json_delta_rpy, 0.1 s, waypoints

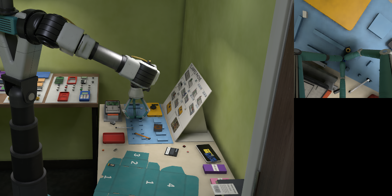R 515 -254 789, 0 0 -100, -74 -68 0, 7, tips 0 -9 166, 10 4 167, -10 4 167. Base. Camera -912 -1261 1677, 77 50 -39, 56 -82 4

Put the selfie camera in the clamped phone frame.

{"arm": {"position": {"x": 1.5, "y": 5.6, "z": 14.8}, "rotation": {"roll": 0.1, "pitch": 0.2, "yaw": 0.9}, "grip": 0.00, "thumb": {"thumb_x": 0.0, "thumb_y": -0.7, "thumb_z": 0.2}, "index": {"index_x": -3.9, "index_y": -0.7, "index_z": -1.6}, "middle": {"middle_x": 3.9, "middle_y": -0.7, "middle_z": -1.6}}, "base": {"forward": 0.1, "left": 0.3, "turn_left": 0.0}}
